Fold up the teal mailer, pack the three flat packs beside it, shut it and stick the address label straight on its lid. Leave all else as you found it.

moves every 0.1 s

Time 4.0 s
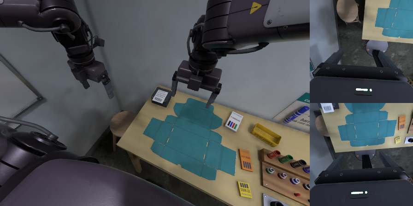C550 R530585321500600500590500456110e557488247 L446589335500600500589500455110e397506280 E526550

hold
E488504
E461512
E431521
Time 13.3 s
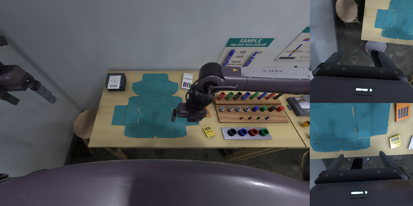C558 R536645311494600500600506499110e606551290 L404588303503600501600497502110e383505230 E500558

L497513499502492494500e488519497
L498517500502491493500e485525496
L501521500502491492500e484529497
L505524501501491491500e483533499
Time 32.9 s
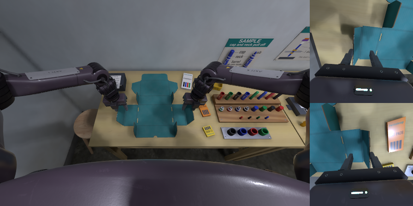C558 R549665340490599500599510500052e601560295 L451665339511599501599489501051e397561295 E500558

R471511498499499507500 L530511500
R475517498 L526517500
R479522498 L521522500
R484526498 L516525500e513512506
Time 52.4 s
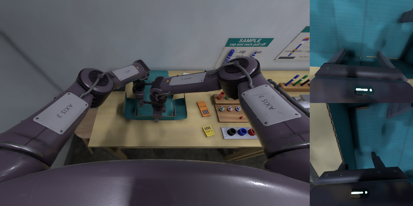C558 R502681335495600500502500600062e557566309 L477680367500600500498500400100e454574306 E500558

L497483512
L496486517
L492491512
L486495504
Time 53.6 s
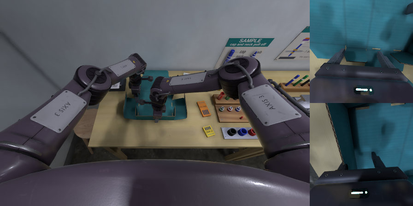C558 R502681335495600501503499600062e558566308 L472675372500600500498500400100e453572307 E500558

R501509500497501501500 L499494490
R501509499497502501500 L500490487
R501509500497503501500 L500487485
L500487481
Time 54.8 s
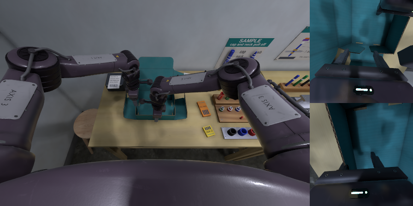C558 R502681336495600501505499600057e558567309 L472663355500600503498503400076e425558309 E500558

R501509497497498501500 L499511479497500500485
R501509497497498501500 L499513486500500500500
R501509496 L500511494503500500500
L500510496
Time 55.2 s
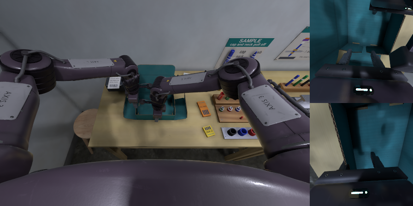C558 R502682336495600501503499600057e558567308 L472665351501600507498507400060e421559307 E500558

L500510495
hold
hold
R501494496497499501540
R501478496497499501540e507484503
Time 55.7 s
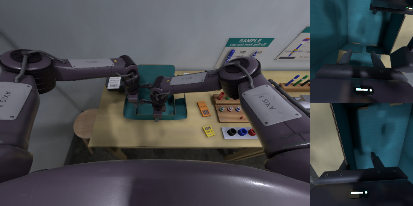C558 R502680335495600500503500600058e559566308 L472664351500600506498506400059e421559307 E500558

R500466498498502501540
R500464498499505502540
R499469499499510503539
R500473500498515504500
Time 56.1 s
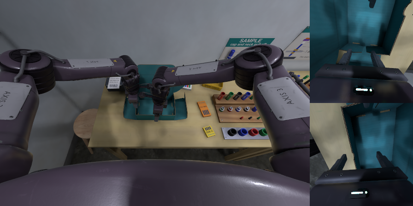C558 R502668334493600499509502600093e565557309 L472664351501600507498507400060e421559307 E500558

R500475500498518505500
R501475499498518505500
R506477499498517505500e523493495
R511480500499517505500e526492493
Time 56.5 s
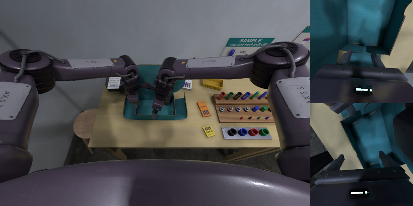C558 R503655334484599499537506593110e575554307 L472664351501600507498507400060e421559307 E500558

R516484500499518505500
R521489499498518505500
R523493499498517505500
R523493501499517506500
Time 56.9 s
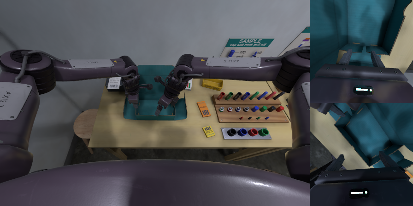C558 R511650334477597503560512579110e589554302 L472665351500600507498507400060e421559307 E500558

R523494502499518505500
R523495503499518505500
R522495506498517505500
R522496508498517505500
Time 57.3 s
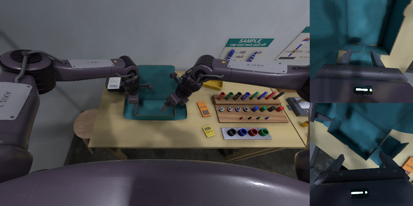C558 R521648336471595508578519560110e601556294 L472665351500600507498507400060e421559307 E500558

R522496511499517505500
R522498512499517505500e516500486
R520498513499518505500
R520498513499518505500
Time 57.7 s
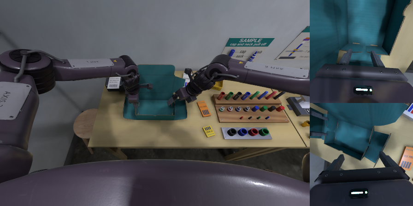C558 R531646341467593515589526537110e609555287 L472664351500600507498507400060e421559307 E500558

R519503513499517505500
R516510513499517505500
R510516511499518505500
R504521508499517505500
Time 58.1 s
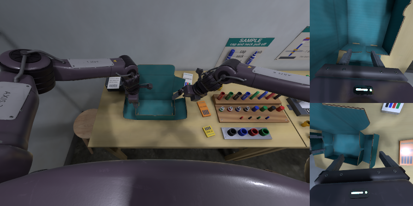C558 R538650347464591523593534511110e612559282 L472664351500600506498506400060e420559307 E500558

R501527507499512503500
R498531506499507502500e490513508
R497534506500504501500
R498533505
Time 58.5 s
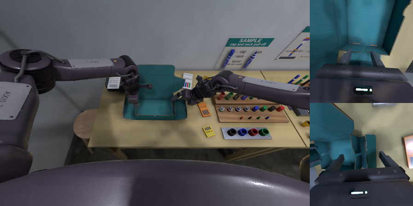C558 R538663350464590526593538498110e609565284 L472664351500600506498506400060e421559307 E500558

R499520503
hold
hold
hold
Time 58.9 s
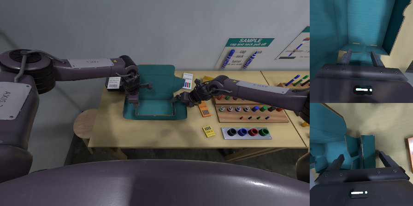C558 R538669351464590527593538498110e607568285 L472664351500600507498507400060e421559307 E500558

hold
hold
R499500500
R498500500
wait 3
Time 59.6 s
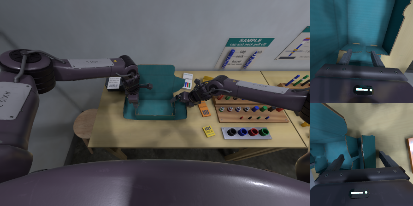C558 R538669351464590527593538498110e607568285 L472664351500600506498506400060e421559307 E500558

R498507499
R495513498500499500500
R492509498
R490499499
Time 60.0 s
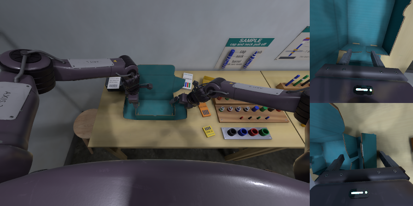C558 R536672351464590526593538499110e605570286 L472664351500600506498506400060e421559307 E500558

R491488501503502502500
R493481501506503506490
R496479502507503510500e515496486
R497479503508503512500e515497484
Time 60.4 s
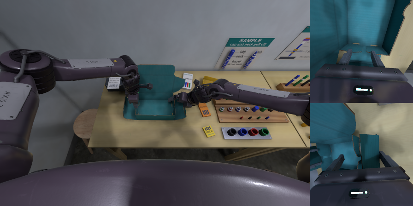C558 R533666351458584534589545498110e610569282 L472664351500600507498507400060e421559307 E500558

R494481503508504513500e513500484
R490482503508505514500
R487485502508506513500
R486487503507506512500
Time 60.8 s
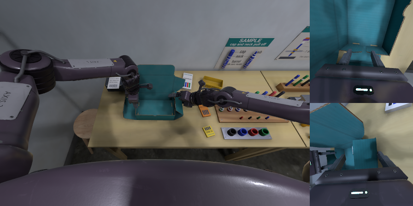C558 R531659353447572545580560499100e615570275 L472665351500600506498506400060e420559307 E500558

R485492503506505509500
R484496503506504506495
R484499502504504504500
R486502501503503503482
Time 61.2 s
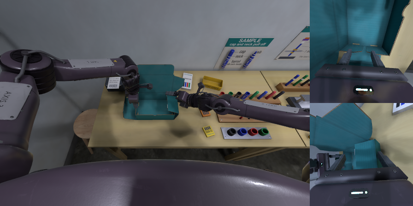C558 R525655354443560557572569499100e614574274 L472665351500600506498506400060e420559307 E500558

R492506501
R498507501501500501480
R503507500500500499500
R501506499500500496487
